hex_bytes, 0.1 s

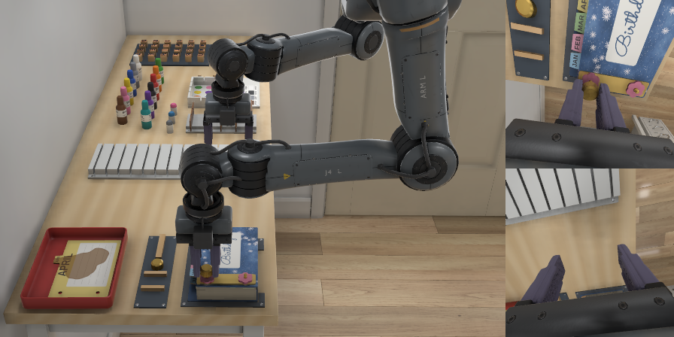R -48 749 1269, 0 100 0, 100 0 -1, 75. L -79 797 922, 0 100 0, 100 0 -1, 22. Base. Camera 872, 0 54 84, 100 -1 0

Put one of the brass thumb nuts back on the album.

80080080080080080032B8047FF81980180D800FFF800800800
